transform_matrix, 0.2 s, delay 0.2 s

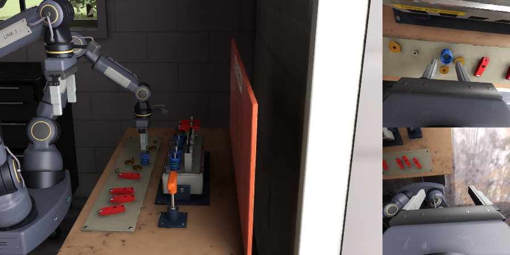R 309 -275 437, 0 0 -100, 0 -100 0, 110. L 411 365 87, 0 0 -100, 0 -100 0, 47. Base. Camera 672 -1368 738, -4 95 -32, 100 4 -1
right matrix: 1.000 0.000 -0.002 0.309 0.000 -1.000 -0.001 -0.275 -0.002 0.001 -1.000 0.437; gripper: 0.110
left matrix: 1.000 -0.004 -0.001 0.411 -0.004 -1.000 -0.001 0.365 -0.001 0.001 -1.000 0.087; gripper: 0.047
base: 0.000 0.000 0.000

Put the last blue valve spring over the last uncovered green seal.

right matrix: 1.000 0.000 -0.001 0.309 0.000 -1.000 -0.001 -0.275 -0.001 0.001 -1.000 0.437
left matrix: 1.000 -0.004 -0.001 0.410 -0.004 -1.000 0.000 0.364 -0.001 0.000 -1.000 0.073
